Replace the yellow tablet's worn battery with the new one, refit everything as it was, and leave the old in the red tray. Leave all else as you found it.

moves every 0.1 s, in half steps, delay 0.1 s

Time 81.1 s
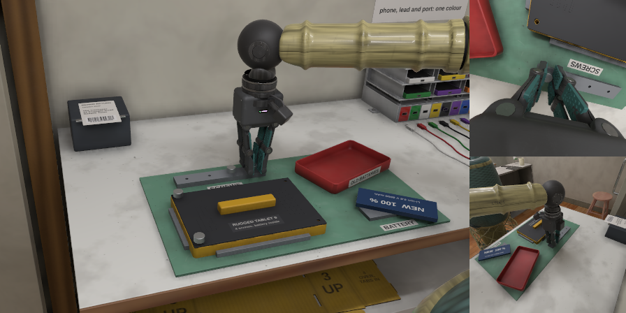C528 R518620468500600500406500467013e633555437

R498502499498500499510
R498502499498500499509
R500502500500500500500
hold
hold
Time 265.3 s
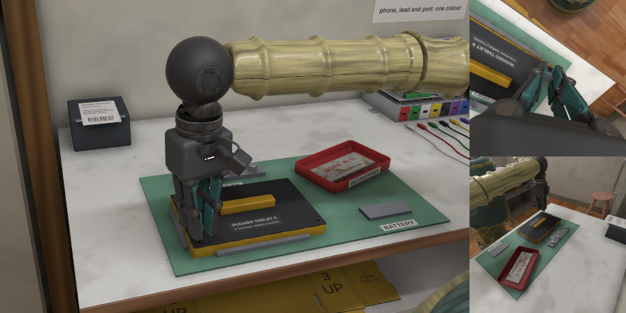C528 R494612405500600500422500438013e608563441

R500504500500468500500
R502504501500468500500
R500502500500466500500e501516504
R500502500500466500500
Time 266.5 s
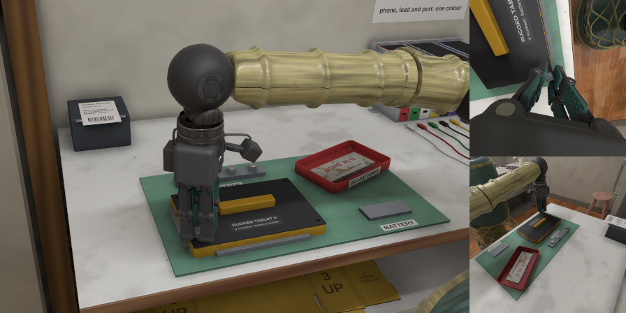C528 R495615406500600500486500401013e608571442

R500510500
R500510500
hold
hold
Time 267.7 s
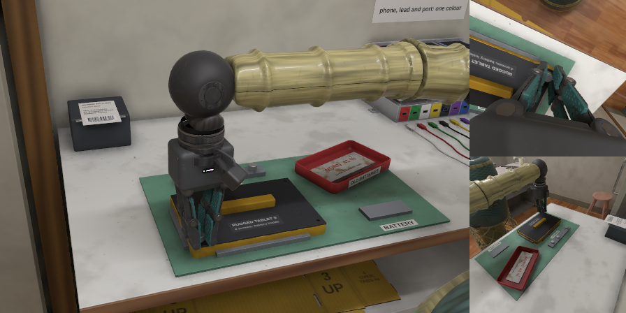C528 R495617406500600500403500476013e610561440

R500504500501606498500e501472492
R500504500499606497500e501472492
R498504499500606500500e501466490
R500504500501606498500e499466489
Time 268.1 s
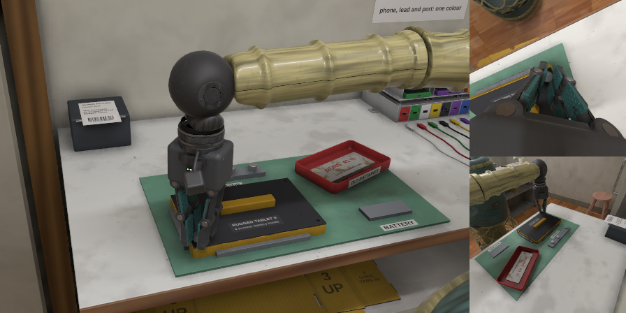C528 R495617406500600500415500553013e610555438

R500504500499604497500e499466489
R500504500500604500500e500464487
R500504500500606500500e499462485
R500504500500606500500e499464485
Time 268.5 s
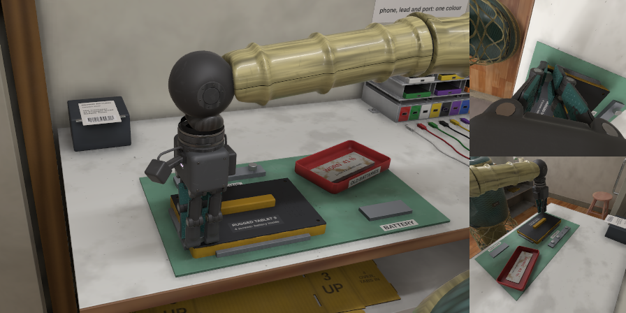C528 R495617406500600500478500598013e610547436

R500504500501604498500
R500504500498604499500e495460482
R500504500500606500500e497464482
R500504500501606498500e494460481
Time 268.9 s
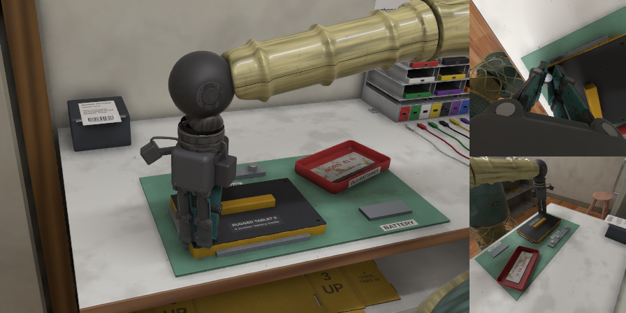C528 R495617406499600500555500584013e610538432

R500504500499604497500
R500504500500604500500e493454475
R500504500500606500500e492458474
R500504500500606500500e489452469
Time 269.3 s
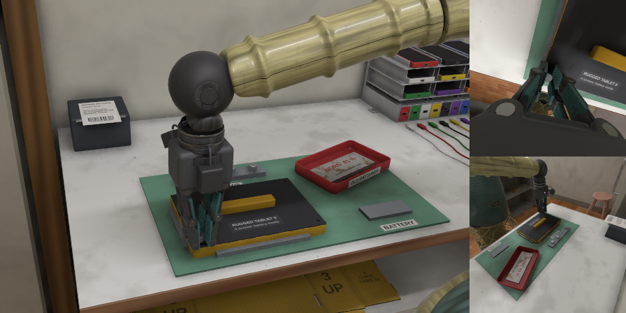C528 R495617405500600500598500519013e609528426

R500504500501608498500e486448466
R500504500501610498500
R500504500500606500500e483446461
R500504500501572498500
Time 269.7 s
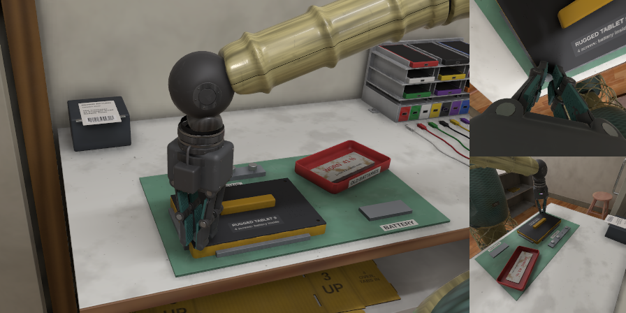C528 R495617405500600500580500440013e606516418

R500504500500528500500
hold
hold
R500504500500498500511
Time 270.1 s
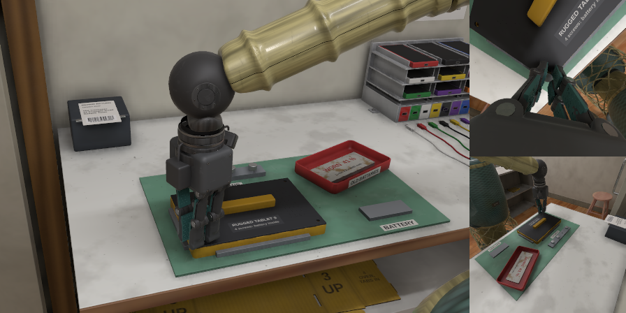C528 R495617405500600500565500424013e605514416

R500504500500490500500
R500502500500452500500e508530521
R500498500500412500500e514550536
R499500502500394500500e512556540
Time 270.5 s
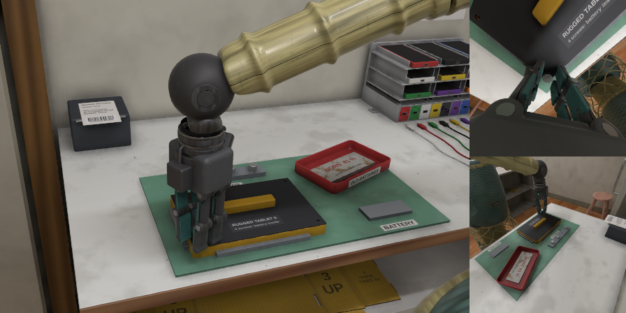C528 R495617405500600500582500443024e607520421

R498500499500392500500e509554537
R498500499500392500500e508552534
R500500500500392500500e507550530
R500500500500394500500e506548527
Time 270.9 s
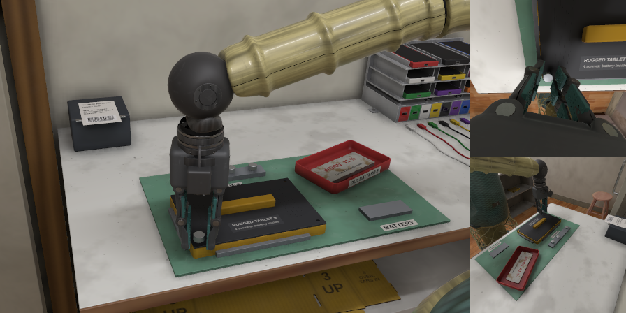C528 R495617406500600500597500523024e609531428

R501500498500396500500e505546525
R500500500500396500500e503544522
R500500500500396500500e502544520
R498500499500396500500e500544519
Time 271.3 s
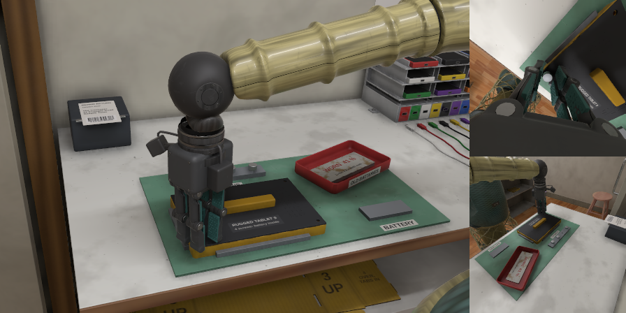C528 R495617406500600500551500586024e610541433

R498500499500396500500
R501500498500398500500e499536515
R501500498500398500500e501544517
R500502500500396500500
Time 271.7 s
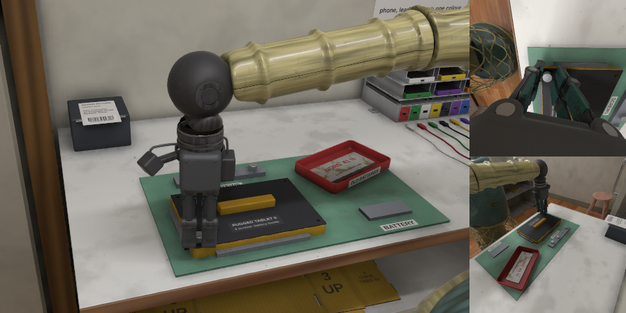C528 R495617405500600500475500597024e610550437

R498500499500396500500e498534512
R498498499499398502500e500538513
R500500500500398500500e500538513
R500500500500396500500
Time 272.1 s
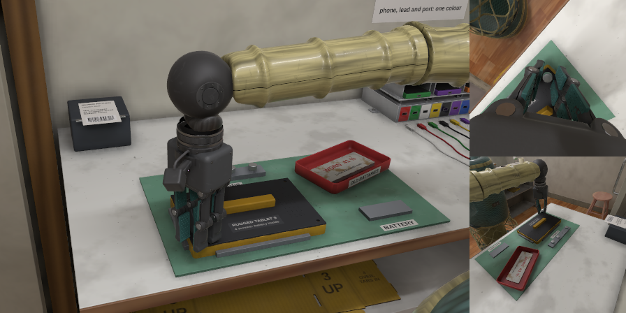C528 R495617406500600500413500550024e610558439

R500500500500396500500e498528508
R500500500499396502500e499534508
R500502500500396500500e498530508
R499500497502398501500e496528507
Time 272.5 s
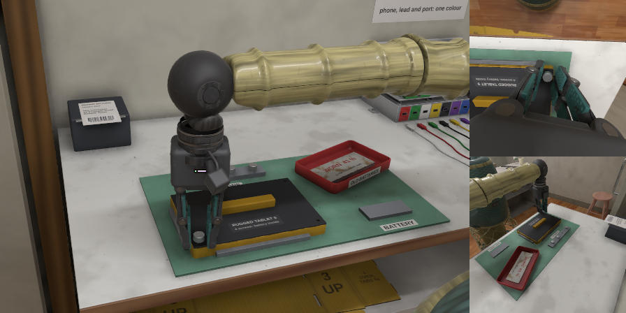C528 R495617406500600499404500472024e609564441

R499500497502398501500e496530507
R500500500500396500500e498526506
R500500500500396500500e496526505
R500498500500404500483e496528505
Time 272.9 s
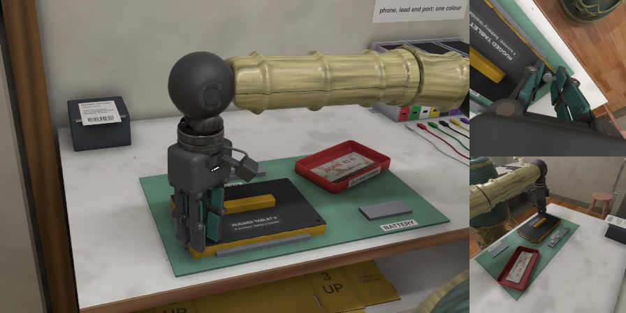C528 R495617406500600500453500412024e608570442

R500500500500440500500
R500500500500486500500
R500500500500538500500
R500500500500580500500e503482497
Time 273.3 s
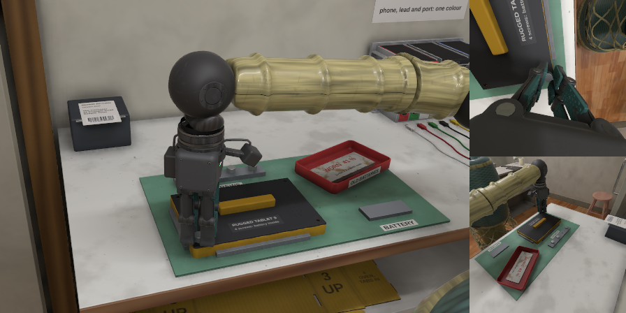C528 R495617406500600500481500402013e608571442

R500500500500600500500
R500500500500604500500e502474494
R500500500501604498500
R500500500500604500500e502468492
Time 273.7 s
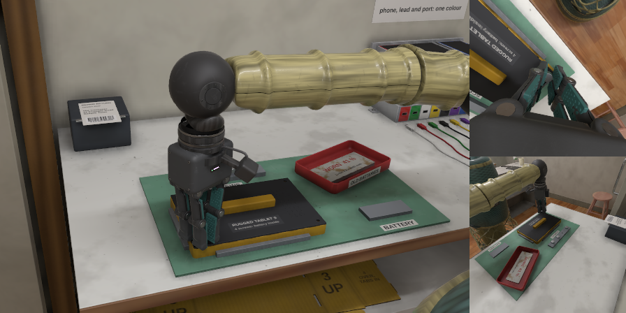C528 R495617406500600500419500441013e609565441

R500500500500604500500e500476494
R500500500501602498500
R500500500500602500500e501466490
R500500500500604500500e501474492
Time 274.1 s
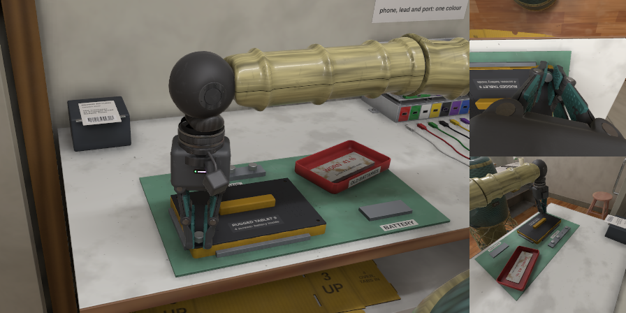C528 R495617406500600500401500516013e610559440

R500500500498604499500
R500500500498604499500e499468489
R500500500501604498500e499470489
R500500500501604498500
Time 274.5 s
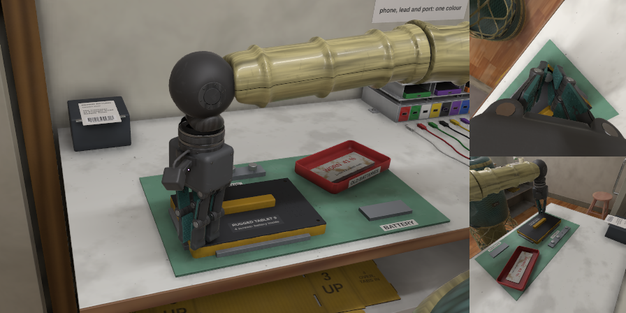C528 R495617406500600500443500582013e610552437

R500500500501604498500e498462487
R500500500501604498500
R500500500498604499500e497462484
R500500500500604500500e499462483
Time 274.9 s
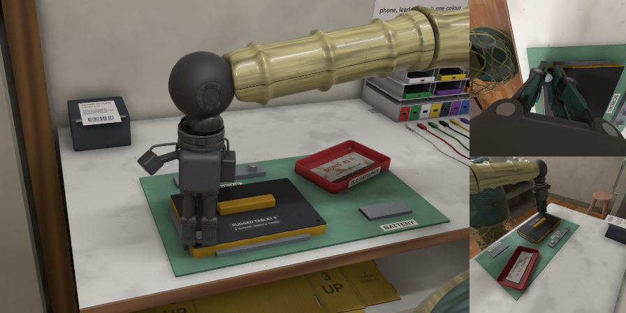C528 R495617406500600500519500598013e610543434

R500500500500604500500e495462482
R500500500501604498500
R500500500498602499500e495456477
R500500500500602500500e495460477
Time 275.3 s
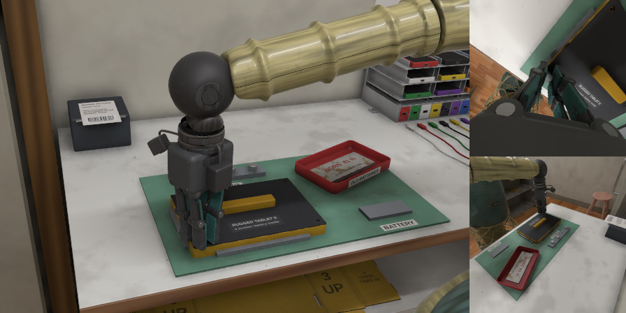C528 R495617406500600500584500555013e609533429

R500500500501604498500e492456474
R500500500501606498500e490452472
R500500500501608498500
R500500500501608498500e487444462
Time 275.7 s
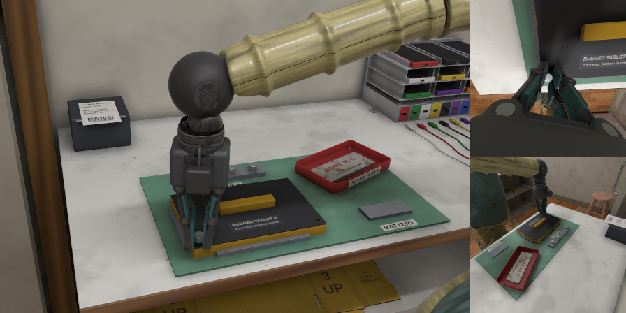C528 R495617405500600500598500478013e607522423

R500500500501606498500e486452464
R500500500500572500500
R500500500500528500500
hold
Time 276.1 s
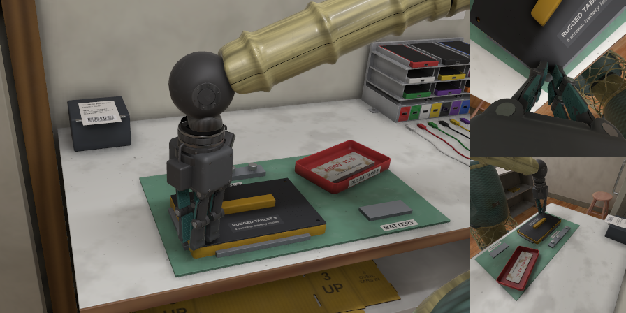C528 R495617405500600500566500424013e606515417

hold
R500500500501498498511
R500500500500490500500
R500500500500452500500e508526521
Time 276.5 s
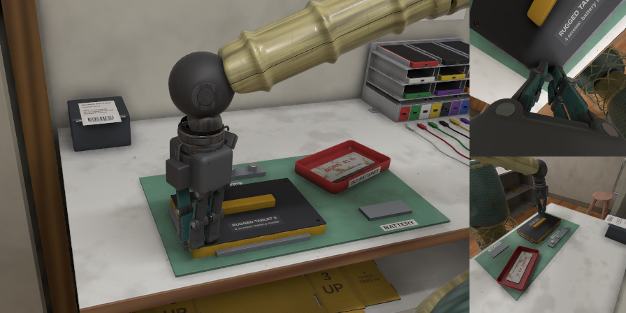C528 R495617405500600500566500425019e606515417

R500500500500412500500e512548535
R499502502500396500500e511554537
R498500499500392500500e510554535
R499500497500394500500e508552532
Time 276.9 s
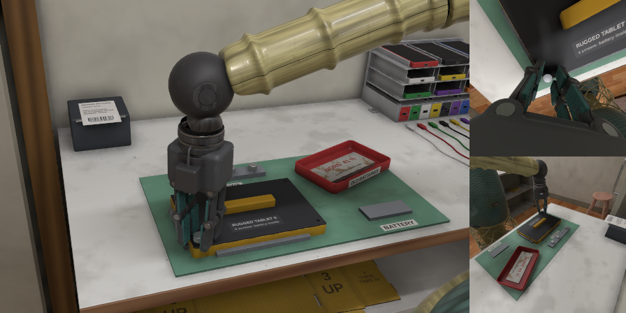C528 R495617406500600500598500481024e608526425

R500502500500396500500e507548530
R500500500500396500500e506546527
R500500500500396500500e505546525
R500500500500396500500e504544520
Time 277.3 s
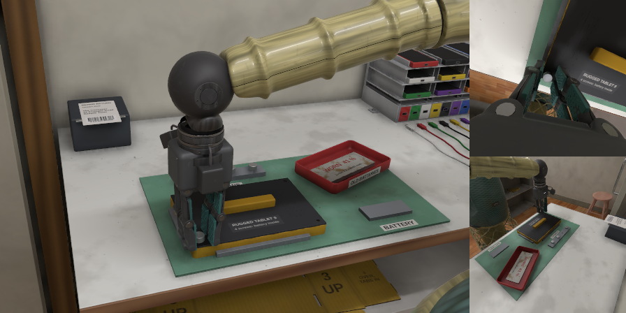C528 R495617405500600500582500558024e610537431

R500500500500398500500e502542520
R499500497500398500500e500540519
R498500499500396500500e501538517
R500502500500396500500e501540515
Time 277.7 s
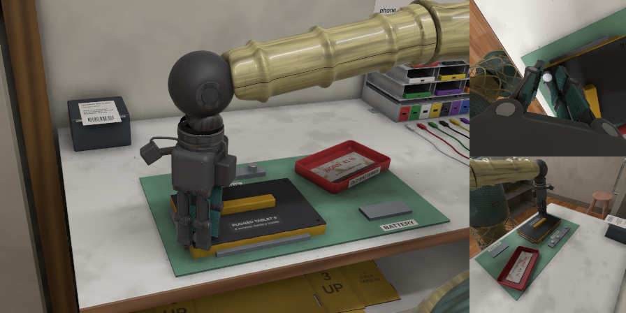C528 R495617406500600500516500599024e610546435

R500500500500396500500e499538515
R501500498500396500500e500536513
R499500497500398500500e500534513
R498500499499398502500e499532510
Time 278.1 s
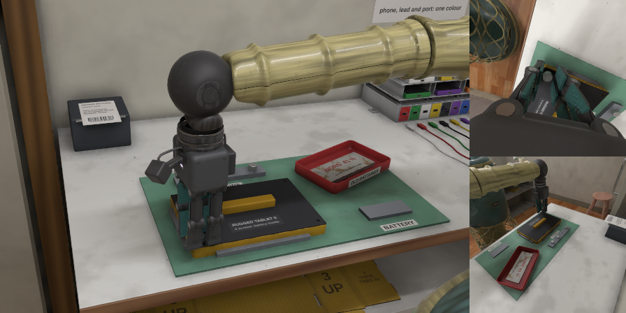C528 R495617405500600500440500580024e610554438

R500500500500396500500e499532510
R500500500500396500500e499534510
R500500500500398500500e497534510
R500500500500398500500
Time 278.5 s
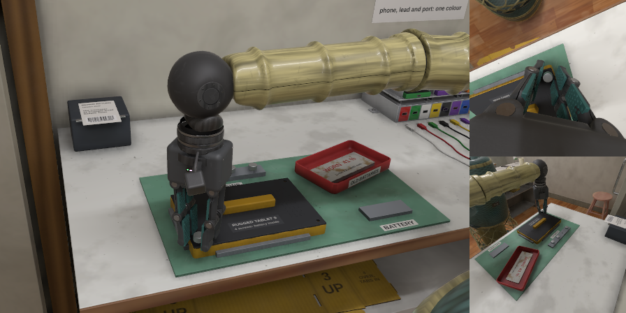C528 R495617406500600500401500514024e609562440

R500500500500396500500e498530508
R498500499499396502500
R500502500499396502500e498528506
R501500498502396501500e494532506
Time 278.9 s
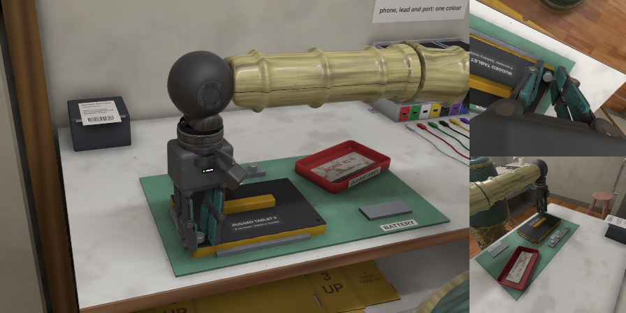C528 R495617406500600500421500439024e609568442

R501500498502396501500
R498500499500402500484e494526504
R500500500500436500500
R500500500500482500500
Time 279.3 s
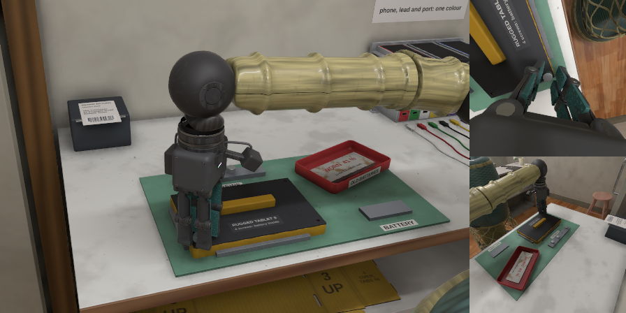C528 R495617405500600500483500401015e608573443

R500500500500534500500e501490498
R500500500500578500500e503482497
R500500500500598500500e504476495
R500500500500602500500e502474494
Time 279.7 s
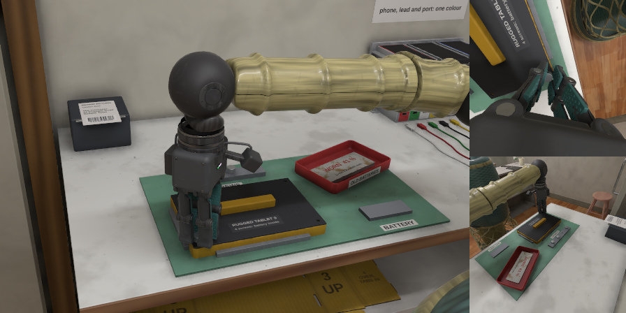C528 R495617406500600500450500413013e609570442

R500500500500602500500e502472494
R500500500498604499500e502468492
R500500500498604499500e502470492
R500500500501604498500e500474494
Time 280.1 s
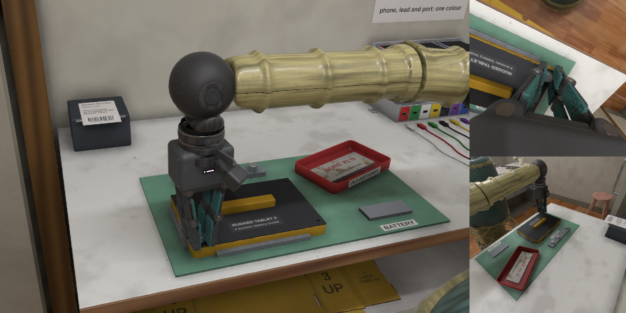C528 R495617406500600500403500475013e609563441

R500500500501604498500
R500500500501604498500e503464490
R500500500501604498500e501472492
R500500500501604498500
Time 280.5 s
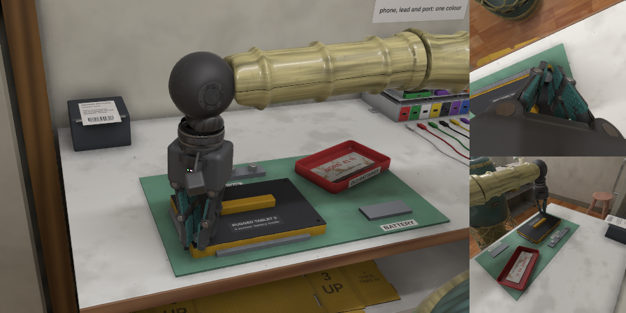C528 R495617406500600500414500552013e610556439

R500500500500604500500e500464487
R500500500500604500500e497470489
R500500500498604499500
R500500500498604499500e499462485
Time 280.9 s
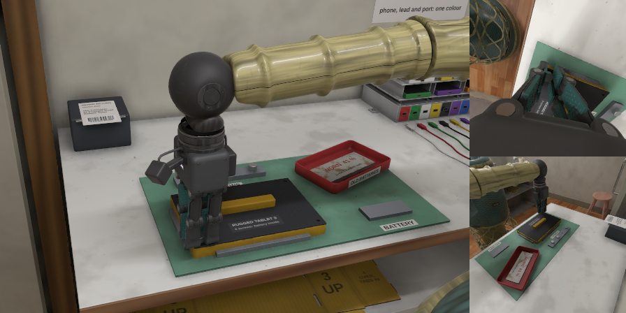C528 R495617406500600500477500597013e610548436

R500500500501604498500e496466486
R500500500501602498500
R500500500501602498500e495458482
R500500500501604498500
